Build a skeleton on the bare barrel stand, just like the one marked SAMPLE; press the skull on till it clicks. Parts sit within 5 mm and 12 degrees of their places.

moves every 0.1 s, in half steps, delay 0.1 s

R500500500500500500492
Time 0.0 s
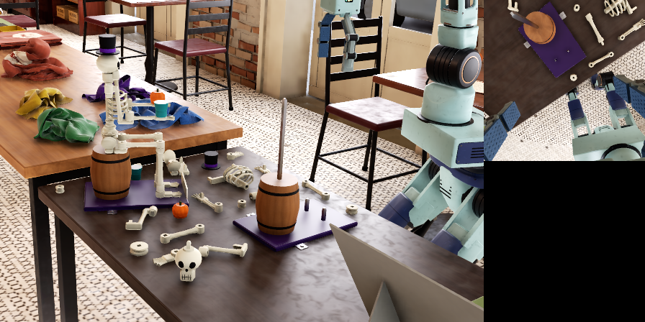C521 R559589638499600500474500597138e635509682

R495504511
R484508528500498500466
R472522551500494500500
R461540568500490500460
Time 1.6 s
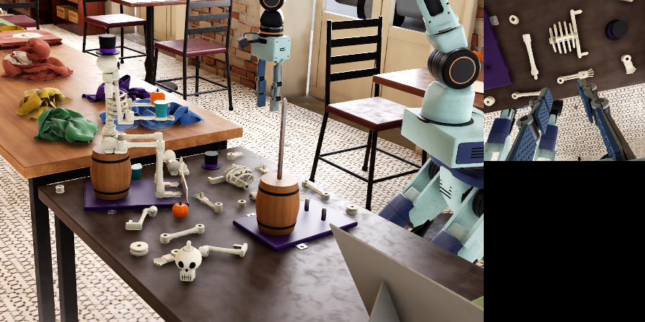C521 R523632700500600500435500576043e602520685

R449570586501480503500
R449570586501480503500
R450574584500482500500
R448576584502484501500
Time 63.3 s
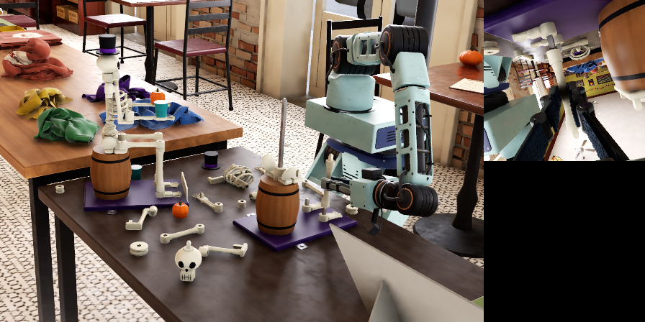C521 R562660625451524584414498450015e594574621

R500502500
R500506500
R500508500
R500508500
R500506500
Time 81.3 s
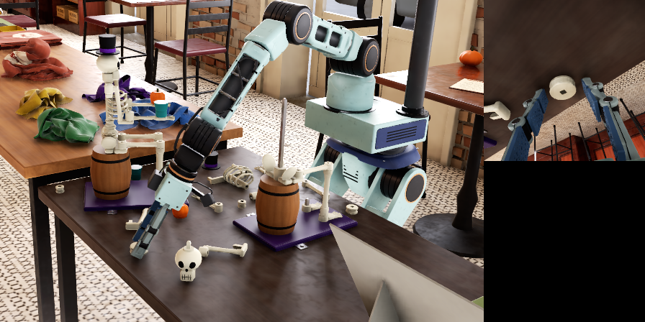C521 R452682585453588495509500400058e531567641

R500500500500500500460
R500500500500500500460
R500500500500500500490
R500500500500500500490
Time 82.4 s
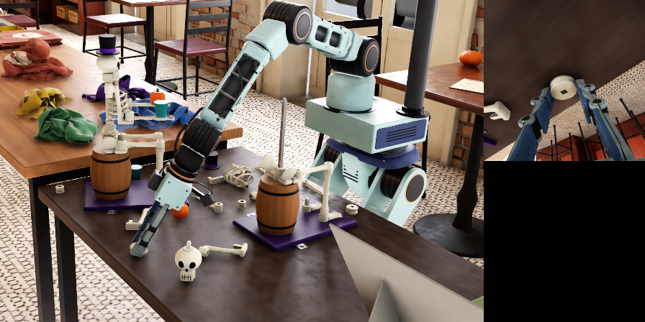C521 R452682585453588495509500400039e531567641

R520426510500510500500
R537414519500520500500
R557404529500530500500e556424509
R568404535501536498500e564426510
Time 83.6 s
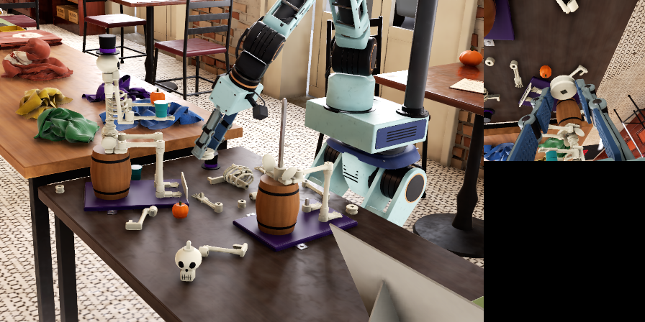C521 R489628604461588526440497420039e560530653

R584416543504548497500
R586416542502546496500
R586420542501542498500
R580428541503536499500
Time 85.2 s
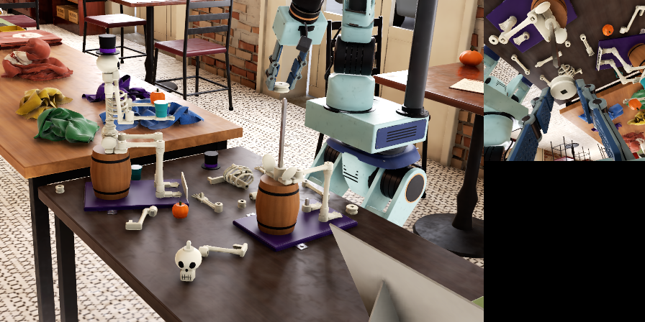C521 R528596622483588544406499467039e574517670

R508510475
R504508488
hold
hold
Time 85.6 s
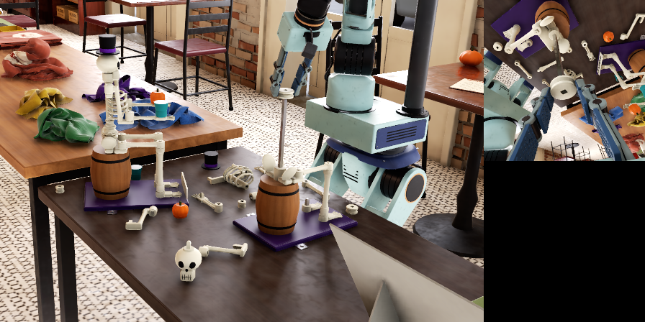C521 R530598616483588544406499467039e574519665

hold
hold
R500504500
R500506500
R500508500
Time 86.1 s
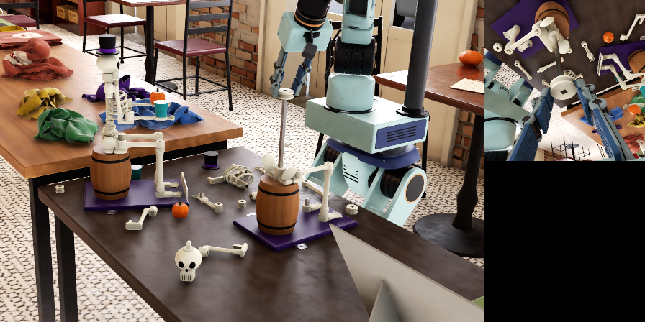C521 R530598616483588544406499467039e574519665

R500506500
R500506500
R500508500
R500508500
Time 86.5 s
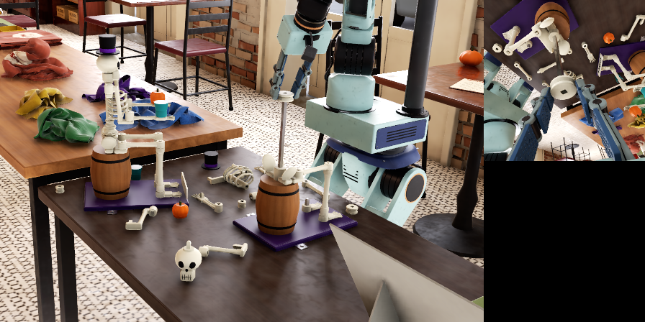C521 R530600616483588544406499467039e574519665

R500508500
R500508500e506502496
R500508500
R501508498
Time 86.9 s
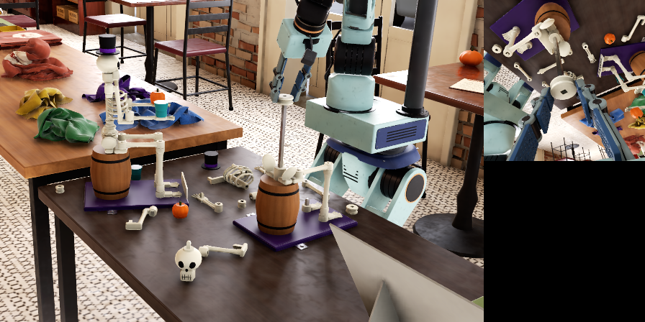C521 R530601616484588544406499467039e574519664

R500508500
R500504500
hold
hold
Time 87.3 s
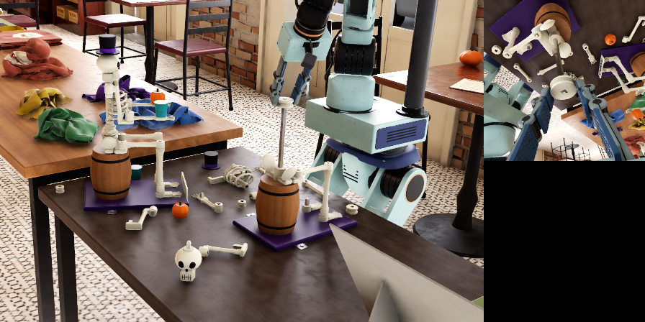C521 R530603616483588544406499467039e574520664

R500512500
R500528500
R500544500
R500552500
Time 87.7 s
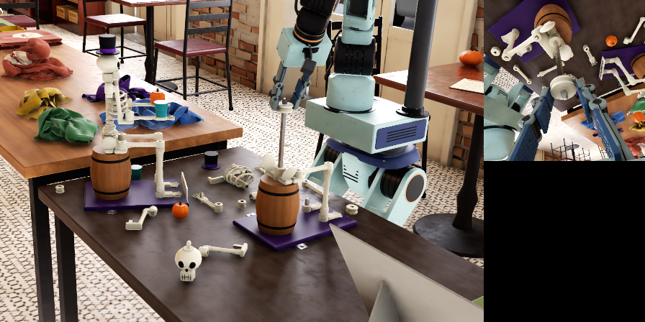C521 R530607616483588544406499467039e574520663

R500556500
R500558500
R498558499
R500560500
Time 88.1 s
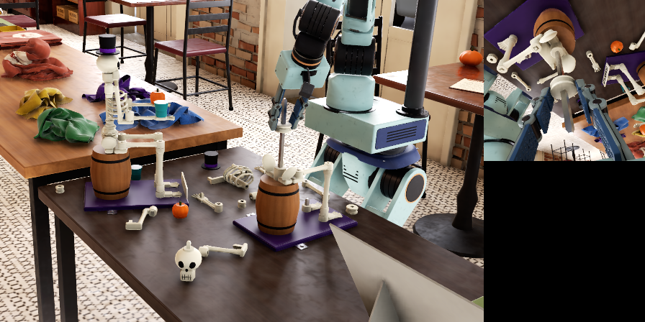C521 R530619616483588544406499467039e573522660

R501558498
R501554498
R500550500
R498544499
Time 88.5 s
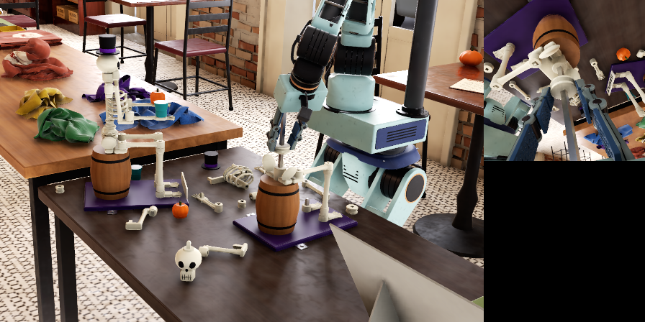C521 R530632616484588545406499467039e572526655

R498536499
R500528500
R498522499
R498514499
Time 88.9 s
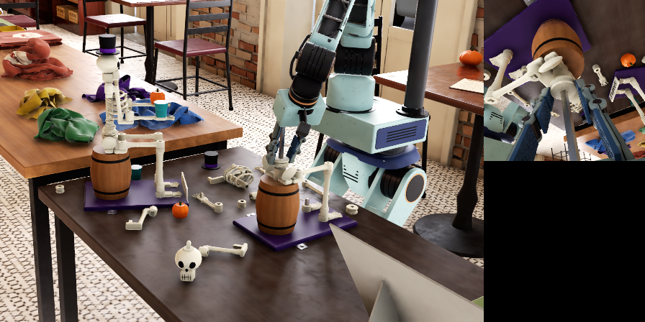C521 R530639616484588544406499467039e571528652

R499506497
hold
hold
R500500500500500500500
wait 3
R500500500500500500510
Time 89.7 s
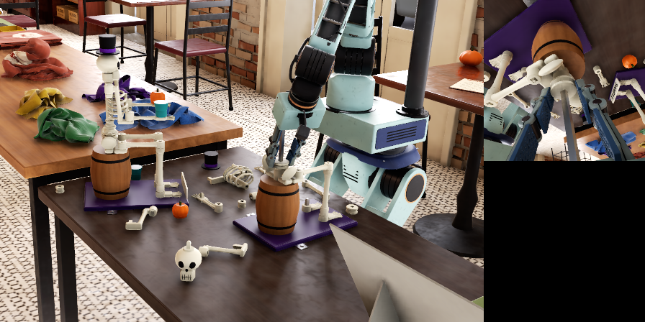C521 R530640616484588544406499467039e571529651

hold
hold
hold
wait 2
R503484490
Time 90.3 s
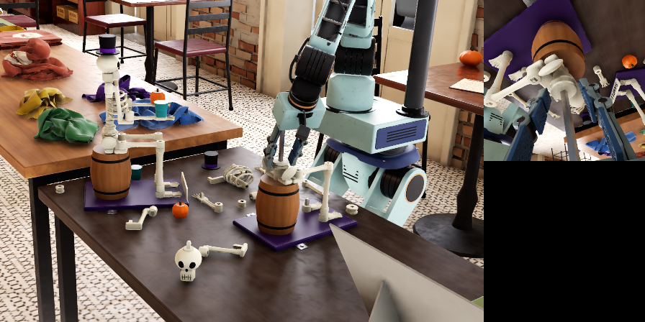C521 R530640616484588544406499467049e571529651

R507468481
R515460479
R523460481
R537468485502500501500
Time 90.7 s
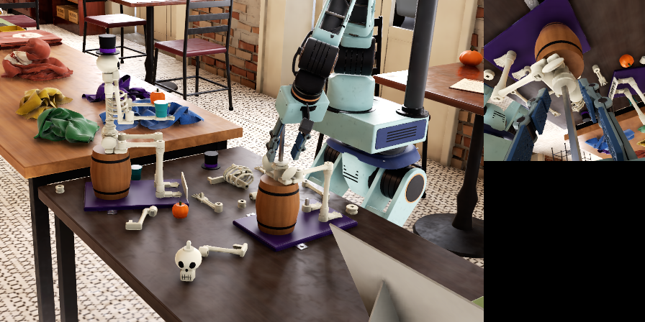C521 R531635613484588544406499467049e572528652

R553478489
R574492495504502502500
R592502504505502503500
R604518513506502501500
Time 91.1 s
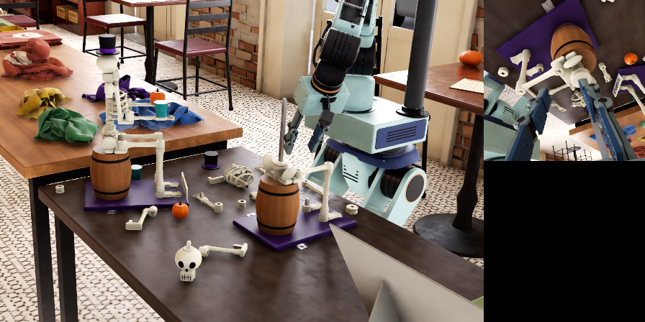C521 R543630610483588545405499467049e576527653

R602530521506504501500
R598546532506504501500
R589558541506504501500
R574568549507504499500
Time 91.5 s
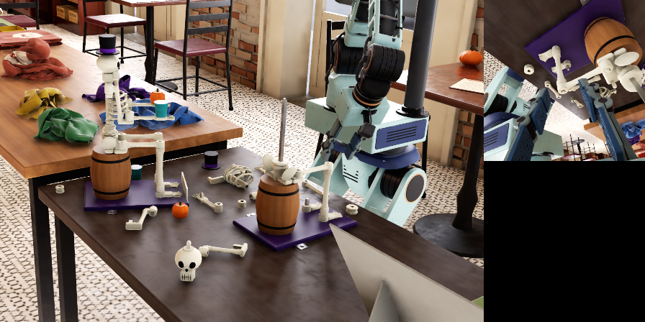C521 R565636615482585549405498469049e584527653

R562578554507502499500e529516483
R549584559504502500500e528518481
R538584562504502500500e523522478
R524578557503504499500
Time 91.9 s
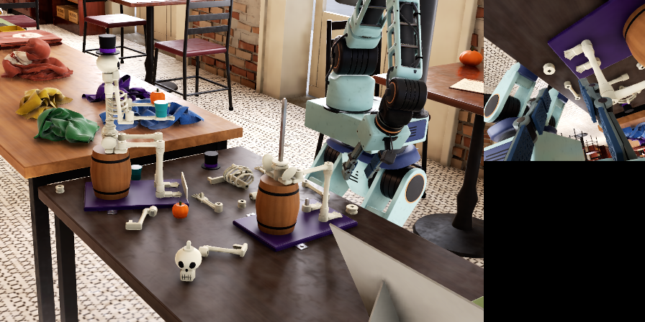C521 R579653627483582554404499471049e591530649

R516572553503502499500
R506558541
R501540530
R499520515
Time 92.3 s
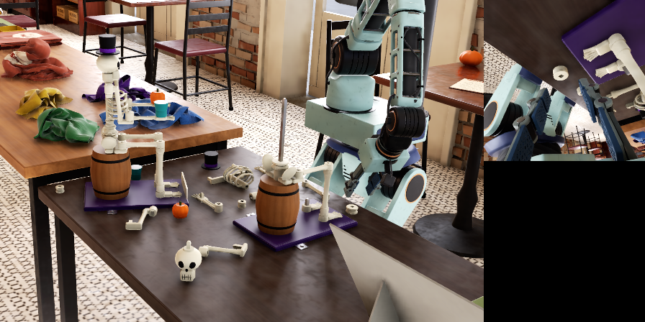C521 R583669638483581556404500472049e593536643

hold
hold
hold
R498518508500502500500
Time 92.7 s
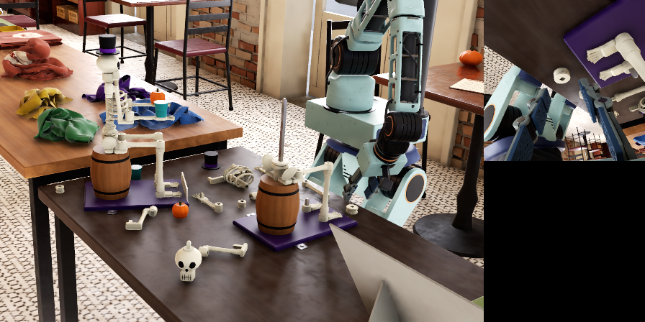C521 R583671640484581556404500472049e593537643

R495536518
R494542524
R494538524
R496530521
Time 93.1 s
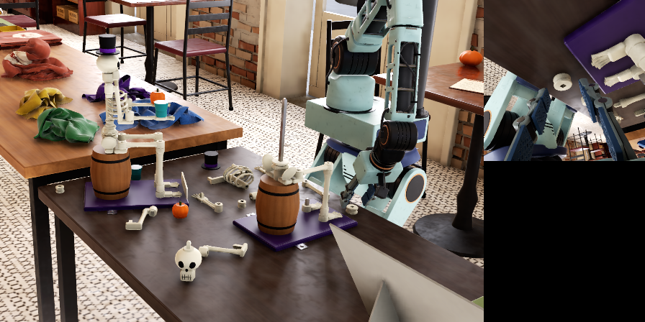C521 R582678644484581556404500473049e593540640

R495520513497500501500
R496510507
hold
hold
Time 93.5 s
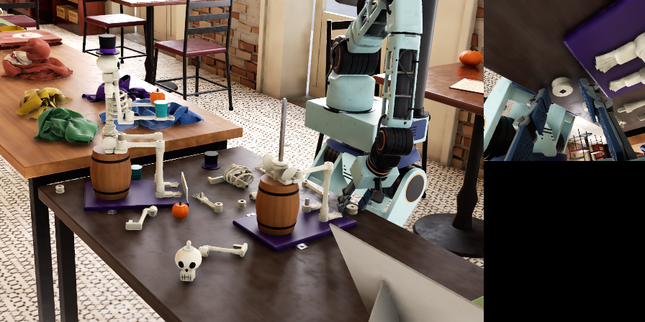C521 R581682647484582555404499473049e594542638

R501500498500500500460
R500500500500500500460
R500500500500500500460
R500500500500500500464
hold
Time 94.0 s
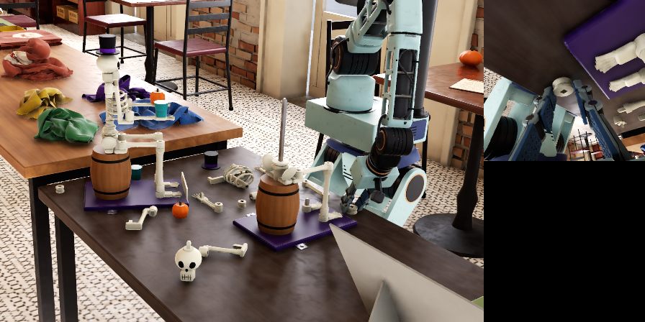C521 R581682647484582555404499473030e594542638

hold
hold
hold
R500480500
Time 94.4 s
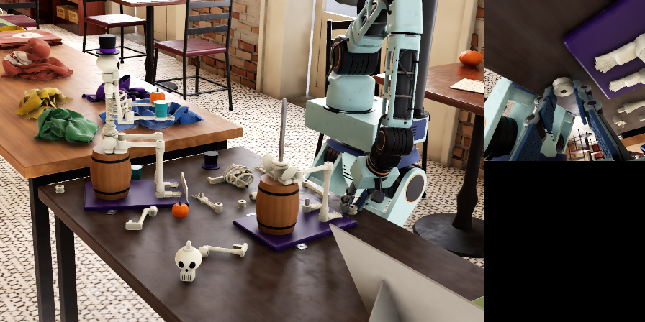C521 R581682647484582555404499473029e594542638

R500458500500504500500
R500434500500512500500
R496416498503524499500
R488398494503538499500
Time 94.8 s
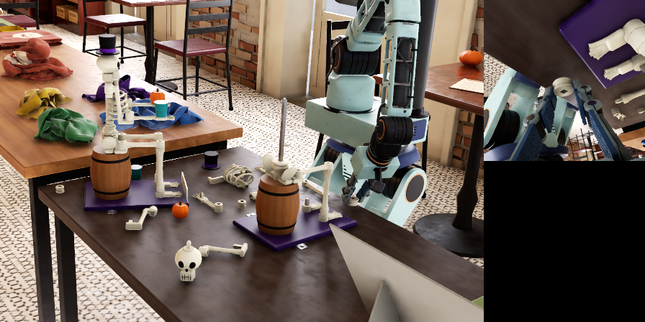C521 R581674646486582555403499476029e592536643

R476392485503548499500
R466392478503556499500
R459396475503562499500e461464550
R456402473503564499500e467474542
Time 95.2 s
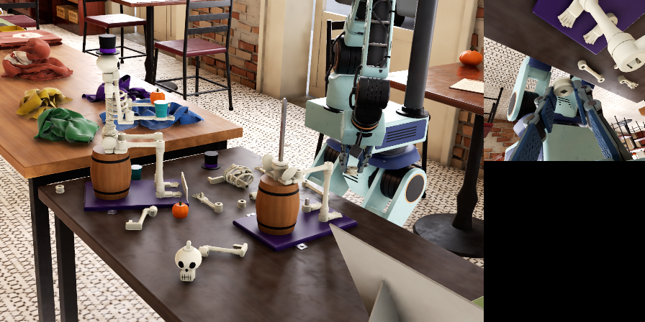C521 R576651644505582557401500510029e583524656

R455406470503564499500
R450408466503566499500
R448414465501566498500
R445414463501566498500
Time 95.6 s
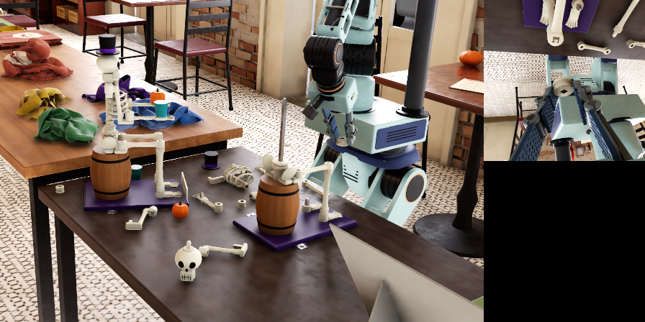C521 R566630637532582548417500555029e575519665

R441412461501566498500
R439416457501562498500
R435416456502560501500
R432420456502554501500
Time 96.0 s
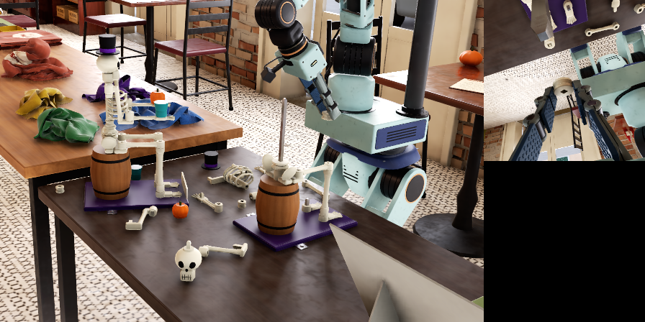C521 R554612629551581528452501588029e570517670

R438432459501544498500
R441448461501534498500
R449466467500524500500
R467492476500514500500
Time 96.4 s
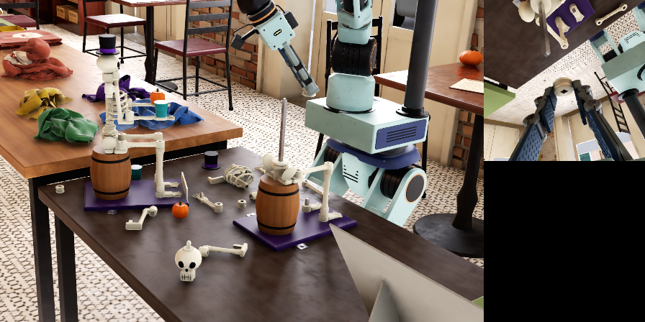C521 R541596620557581510484500599029e564518670

R480510486
R490512493
hold
hold
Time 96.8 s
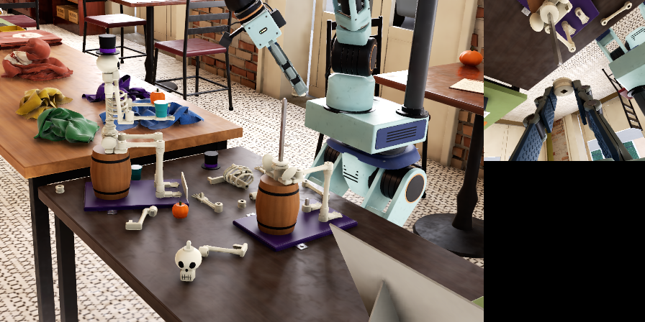C521 R536596617558581507490499599029e561521667

hold
R482502500
R463504501
R463508501500502500500
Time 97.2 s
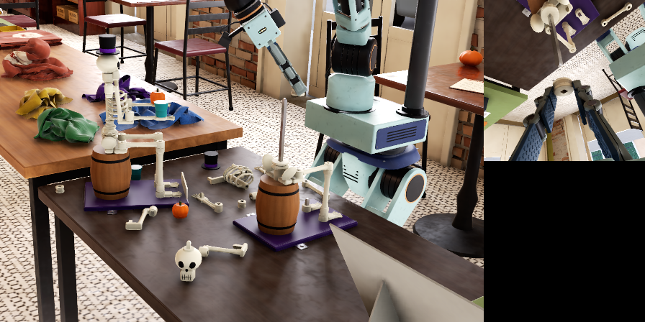C521 R534596617558581506490500599029e560521667

R477510502
R488506501
R496502500501500503500
hold
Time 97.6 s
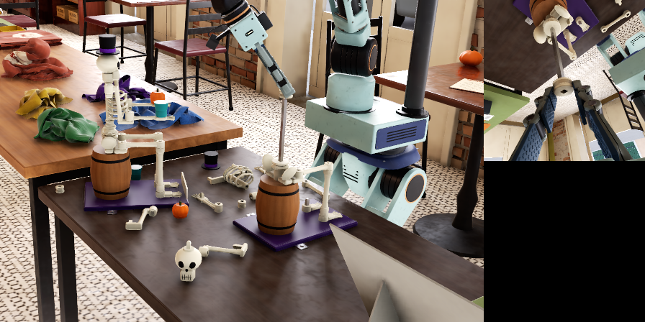C521 R528598617558581506490500600029e557524664

hold
hold
hold
R500502500e504502493
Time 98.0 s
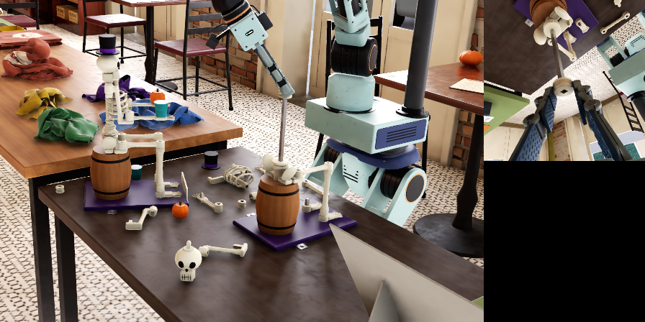C521 R528598617557582506490499600029e557523665

R500506500
R501508498
R500508500
R500506500
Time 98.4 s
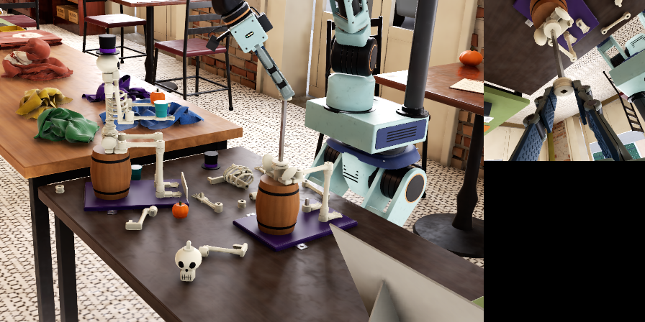C521 R528599617557582506490499600029e558524663

R500506500
R500508500
R500510500
R500510500
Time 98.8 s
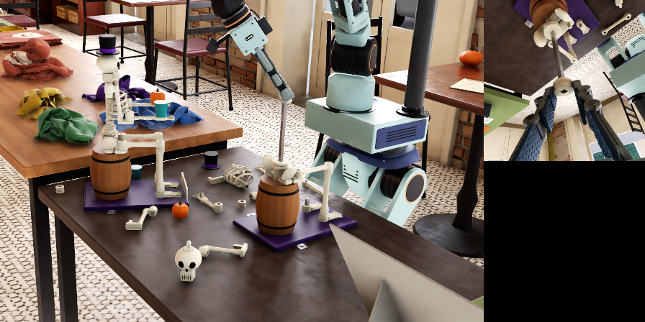C521 R528601617557582506490499600029e558524663

R500508500
R500508500
R500506500
R500504500
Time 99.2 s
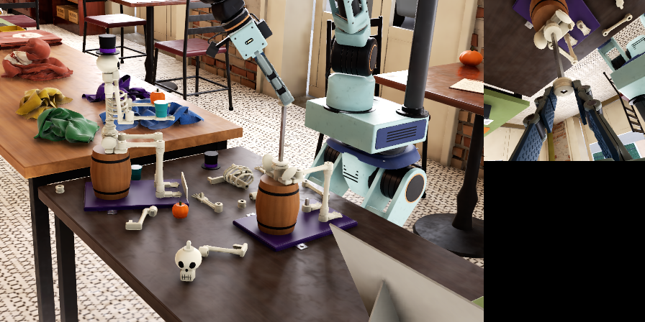C521 R528603617557582506490499600029e557524663

hold
hold
hold
R500514500
R500530500
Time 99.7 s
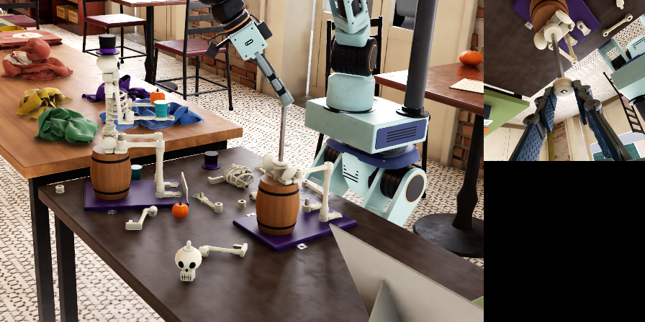C521 R528603617557582506490499600029e557524663

R498546499
R498556499
R500562500
R500560500
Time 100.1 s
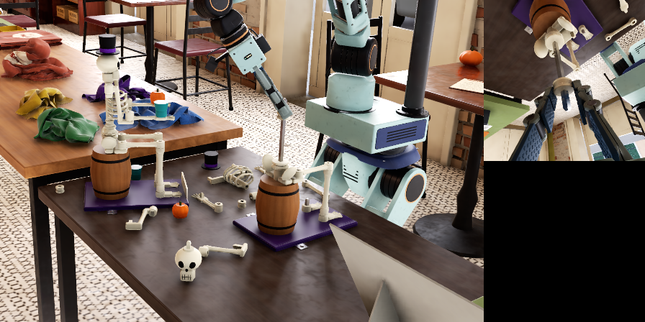C521 R528612617558582506490499600029e556526660

R498562499
R498560499
R498554499
R498548499
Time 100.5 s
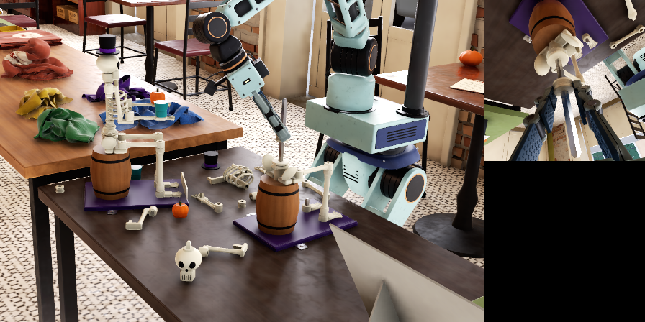C521 R528625617558581507490499600029e553530657

R498542499
R498534499e497514485
R498524499e498512486
R498516499
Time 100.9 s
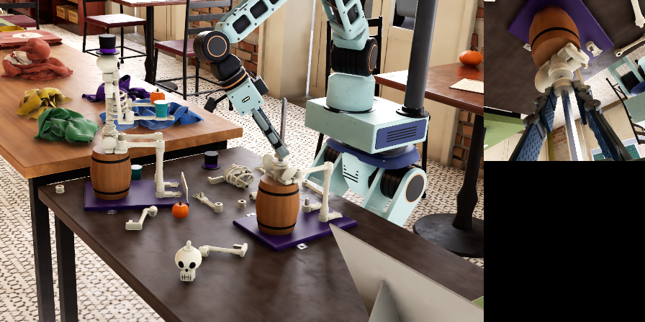C521 R528635617557582506490499600029e552533654

hold
R498502499
hold
hold
R500500500500500500500
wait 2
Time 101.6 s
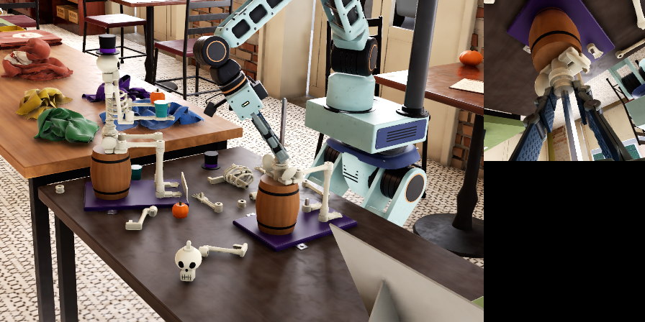C521 R528636617558581506490499600029e552534653

hold
R500500500500500500510
hold
hold
R500500500
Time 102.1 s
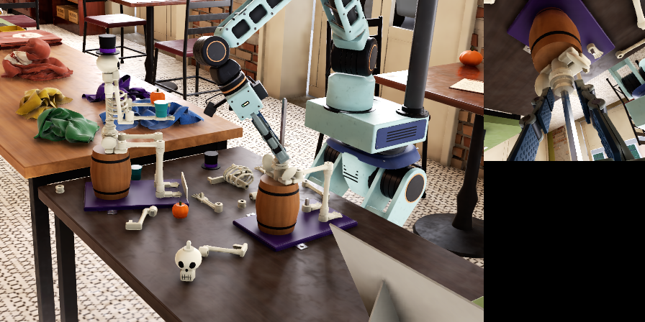C521 R528636617558582506490499600039e552534653

hold
hold
R487484500500502500500
R473466500500506500500
R460450509500522500500
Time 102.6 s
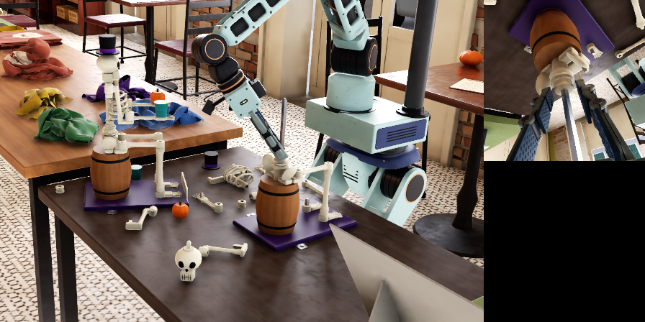C521 R526634617558582506491499600039e551534653

R452444518499538497500
R447442533498554495500
R444446543498564495500
R448448550498568495500
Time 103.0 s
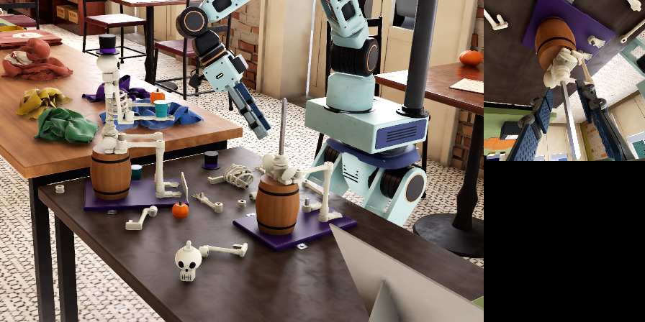C521 R515622622558580486524500597039e549529661

R449452551497568496500
R449454552497570496500
R450456553497568496500e526466554
R448456559497570496500
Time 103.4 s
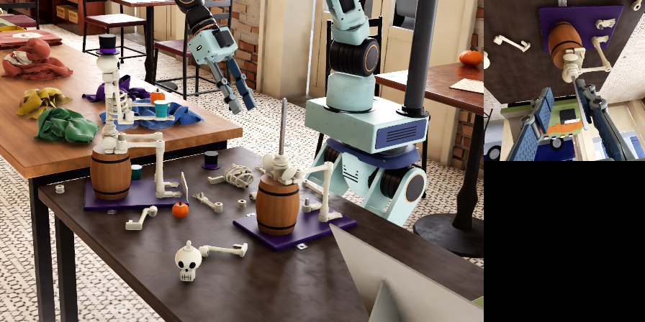C521 R504612633545578457569500572039e551521674

R447456560497568496500
R441456567496570498500
R438458572496568498500
R435458579496566498500
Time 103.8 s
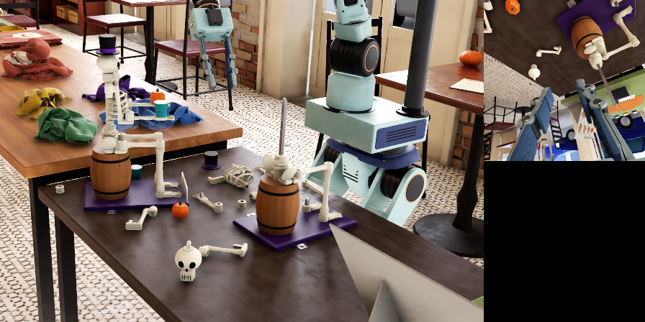C521 R492602647518576437596500527039e558514688

R431460586498566499500
R430464592497562501500
R428470598497556501500
R423482602499550502500
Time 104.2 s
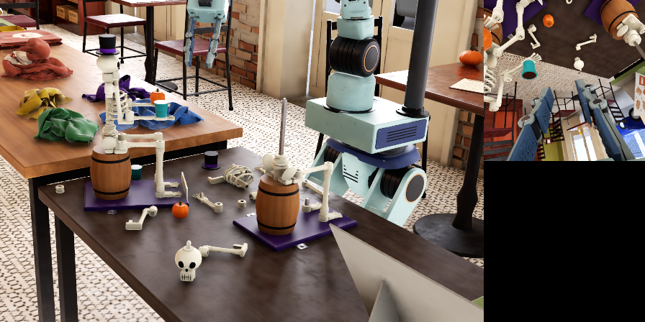C521 R477594666487574434598499480039e566510700

R426494601499544502500
R429512603499538502500e455512475
R432532598499530502500
R430552588501526503500
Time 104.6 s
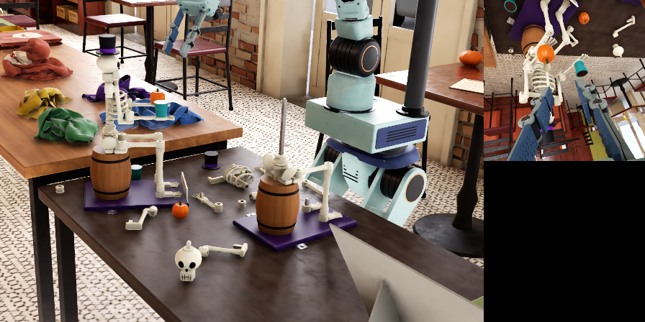C521 R461594689467573440587499451039e562511699

R432570575501522503500
R433584556499518502500
R432596537499516502500
R430600514502514501500
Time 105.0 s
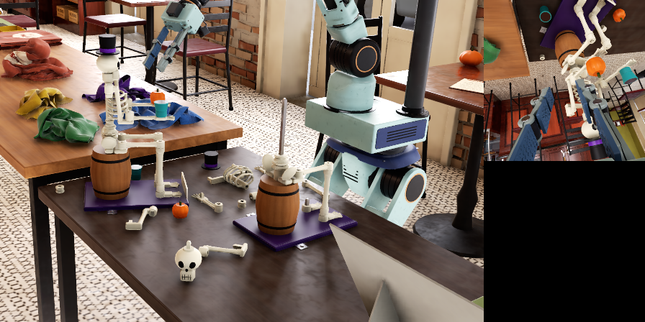C521 R446610704458572445578499438039e541519694

R429598493502512501500e422562480
R428596474501510503500e429564477
R425596462501508503500e436566476
R424592450e442568477
